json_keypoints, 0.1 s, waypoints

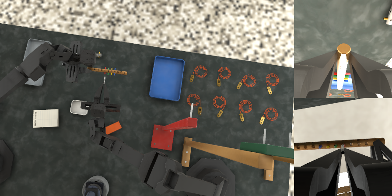R 419 2 106, 100 3 -9, -2 99 11, 4. L 479 60 118, 2 -42 -91, 100 1 2, 13. Camera 247 -185 965, 16 1 -99, 9 -100 0
{"right": {"points": [299.7, -0.8, 116.5, 419.4, -9.3, 104.7, 419.0, 14.2, 107.3]}, "left": {"points": [476.0, 110.5, 227.2, 495.5, 60.6, 118.5, 462.1, 60.3, 117.8]}}

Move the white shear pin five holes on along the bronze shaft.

{"right": {"points": [300.9, 11.5, 115.5, 420.6, 3.7, 104.0, 420.2, 25.8, 106.5]}, "left": {"points": [475.7, 109.8, 227.1, 493.0, 59.7, 118.4, 464.1, 59.5, 117.8]}}
